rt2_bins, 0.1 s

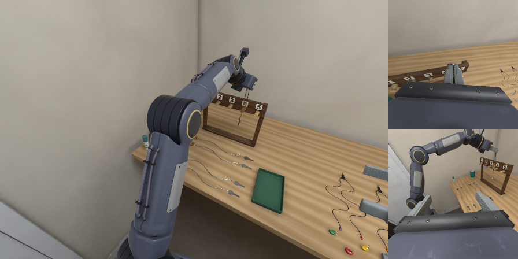R 363 -114 1202, 13 96 -26, 97 -17 -15, 110. L 741 251 1169, 83 -17 -54, -20 -98 0, 2. Camera 42 50 1467, 64 46 -62, 58 -81 0

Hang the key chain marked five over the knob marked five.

0 128 128 128 128 128 128 0 133 120 130 128 129 125 255
